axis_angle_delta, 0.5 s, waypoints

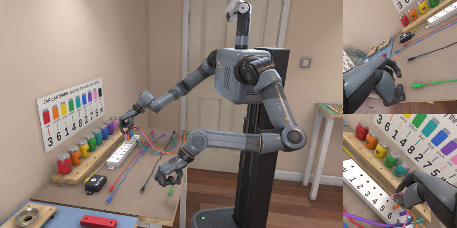R 620 -139 99, 4 -1 -100, 98 -20 5, 0, tips 24 41 122, 25 60 124, 6 44 75, -13 40 66. L 461 344 58, 0 0 -100, -100 -1 0, 7, tips 17 -29 107, 25 -63 109, 6 -44 75, -13 -40 67. Base. Camera 597 1139 617, -17 -93 -31, -98 17 1

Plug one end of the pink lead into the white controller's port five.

right position: -0.2 0.2 -1.4; rotation: 0.02 0.69 0.73 0.7; thumb: 0.1 0.8 -0.3; index: 0.0 -0.6 -0.2; middle: 0.0 0.0 0.0; ring: 0.0 0.0 0.0
left gripper: 0.8; thumb: 0.0 -0.1 0.0; index: 0.0 0.0 0.0; middle: 0.0 0.0 0.0; ring: 0.0 0.0 -0.1
base: 0.0 0.0 0.0
